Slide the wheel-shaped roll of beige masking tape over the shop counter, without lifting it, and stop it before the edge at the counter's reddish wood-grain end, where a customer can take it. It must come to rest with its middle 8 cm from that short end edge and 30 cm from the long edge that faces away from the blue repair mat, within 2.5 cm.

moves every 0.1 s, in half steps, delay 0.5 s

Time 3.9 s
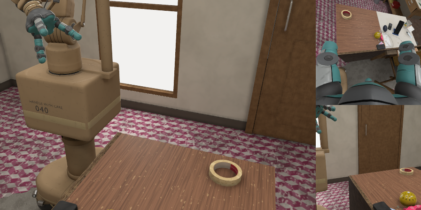C528 R418561474557563447426511434133t500420620i570540620m430540620e401491603

hold
R506502495
R514504488502502499500
R527508476503504497500
R542512466503506495500
R558520457505508493500
R570526449506508492500
R580532446508510493500
R584534447508510493500
R587536450508510493500
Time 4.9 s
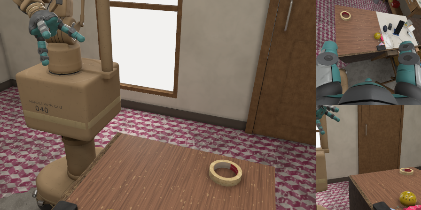C528 R424563469557562446424514436133t500420620i570540620m430540620e396488596

R588540452508510493500
R588542455506508495500
R591542458506508495500
R592542462507508496500
R592542462507506496500
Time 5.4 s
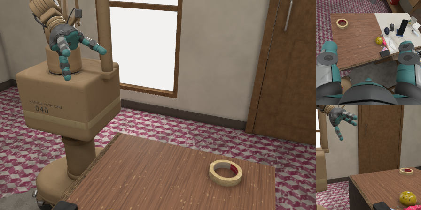C528 R448573453556562445420524445133t500420620i570540620m430540620e393481569

R592542465506506495500
R591544468505506496500
R592544472506504498500
R594544473506504498500
R595544475506504498500
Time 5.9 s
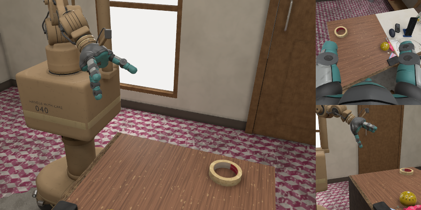C528 R470583443554563445417529452133t500420620i570540620m430540620e405483542

R595542478
R595542481504500499500
R597542484
R597542486503498497500
R599540488503498497500
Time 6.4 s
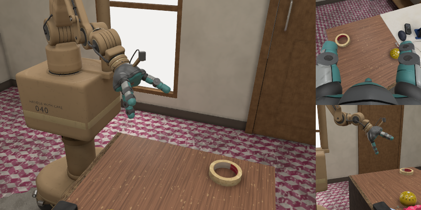C528 R496596435553564445416534458133t500420620i570540620m430540620e422493525

R598538491
R600538495503496500500
R598536499502494499500
R596534500502494499500
R588530503502492499500
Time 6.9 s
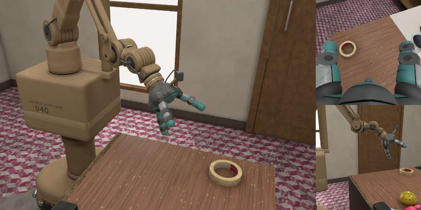C528 R522607430554565447416536459133t500420620i570540620m430540620e439507516

R575524506500492500500
R556516506
R539510505499496498500
R521504503
hold
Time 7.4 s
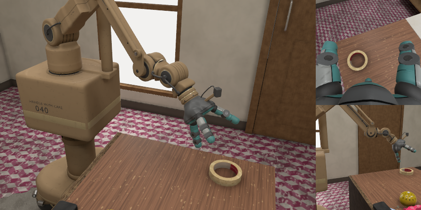C528 R551618430557566452419537455133t500420620i570540620m430540620e453523512

R500500500
hold
hold
R504500499
R514504495
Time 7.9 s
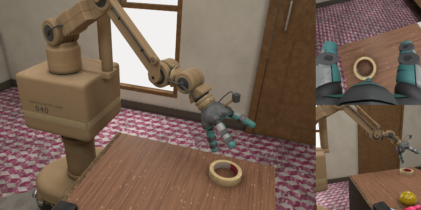C528 R558620431559566453420537453133t500420620i570540620m430540620e458529512

R527514492
R539526487
R539538487502498499500
R530548489
R519550494499498498500
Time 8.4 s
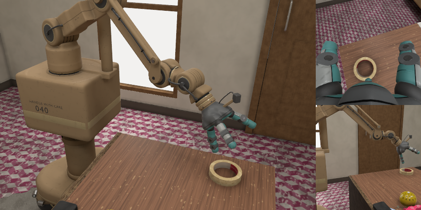C528 R561621430559566453420537453133t500420620i570540620m430540620e459531511

R508548501
R497540505
R487532509
R479520513
R473510518
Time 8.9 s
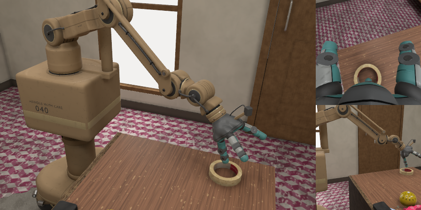C528 R568632427559566454421538452133t500420620i570540620m430540620e464545508

R471504518
R469500516
R465500520501500502500
R459500526503500503500
R453500528
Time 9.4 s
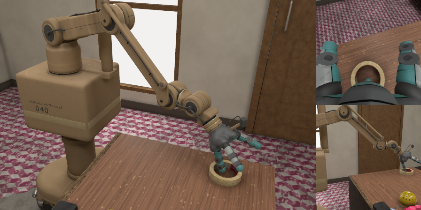C528 R565640430560565453421538452133t500420620i570540620m430540620e464546508

R449500529503502503500
R446500529503502503500
R447500531503502503500
R449500529503502503500
R450500528504502505500
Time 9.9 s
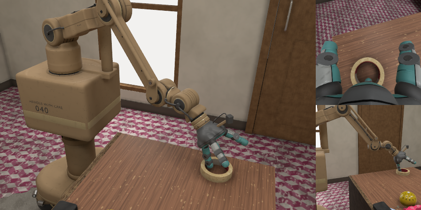C528 R553640437559566454421538452133t500420620i570540620m431540620e462538509

R457500524
R465500520
R474500515501500502500
R479500513
R487500509501500502500
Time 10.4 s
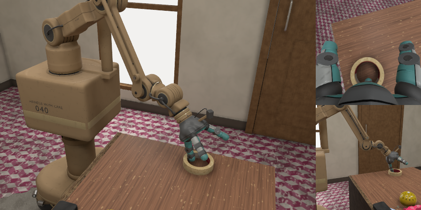C528 R540640444557569455419537455133t500420620i570540620m431540620e458530511

hold
hold
R502498499
R506492498
R510484494
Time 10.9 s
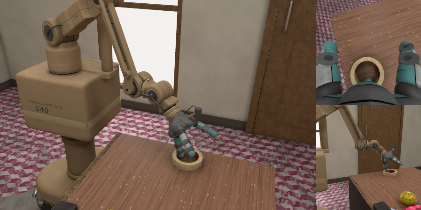C528 R533640448556570455418536455133t500420620i570540620m431540620e456527511

R512468495
R509452498498500501500
R498436504
R491428511501500502500
R479424519
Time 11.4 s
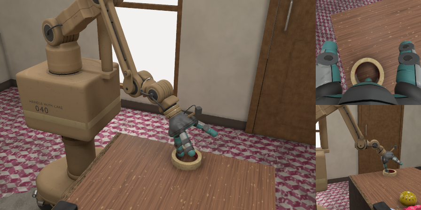C528 R535639447556570455418536455133t500420620i570540620m431540620e456526512

R474430522
R473442524
R474454522498500501500
R480468517
R488480511
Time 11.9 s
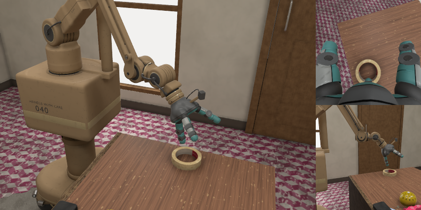C528 R533622449554571456418535455133t500420620i570540620m431540620e449513518

R494490505
hold
hold
hold
hold
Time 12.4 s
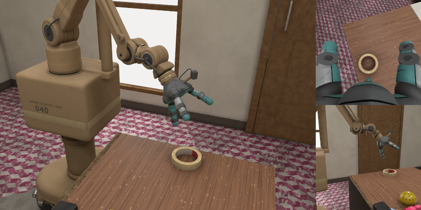C528 R528611454554571455418535455133t500420620i570540620m431540620e442503524

hold
hold
hold
hold
hold
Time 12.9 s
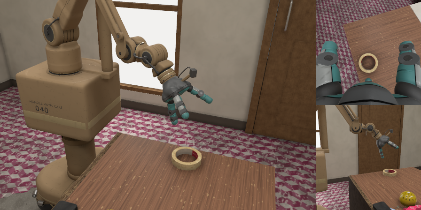C528 R527611455554571455418535455133t500420620i570540620m431540620e441503525

hold
hold
hold
hold
hold
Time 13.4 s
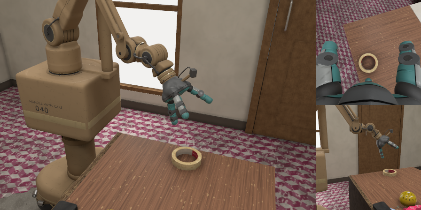C528 R527611454554571455418534455133t500420620i570540620m431540620e441503525

done
